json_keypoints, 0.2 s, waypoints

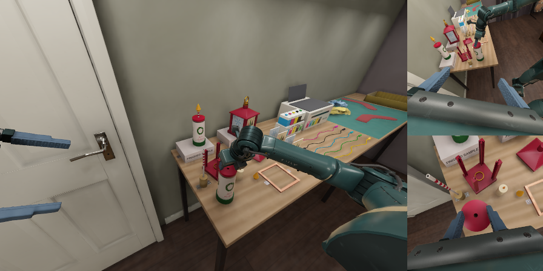R 488 -272 197, 46 -2 -89, -2 -100 1, 51. L 384 150 413, 24 -81 -54, -91 1 -42, 110. Base. Camera 113 -31 615, 79 -29 -54, -35 -94 0
{"right": {"points": [432.6, -270.5, 303.6, 489.2, -237.1, 197.1, 487.5, -307.6, 197.5]}, "left": {"points": [354.8, 247.0, 478.0, 325.1, 151.0, 385.7, 442.8, 149.6, 440.8]}, "base": [0.0, 0.0, 0.000]}

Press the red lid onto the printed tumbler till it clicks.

{"right": {"points": [432.1, -269.8, 290.2, 488.6, -236.5, 183.7, 487.0, -307.0, 184.1]}, "left": {"points": [354.8, 246.9, 478.0, 325.1, 150.9, 385.7, 442.8, 149.5, 440.8]}, "base": [0.0, 0.1, 0.000]}
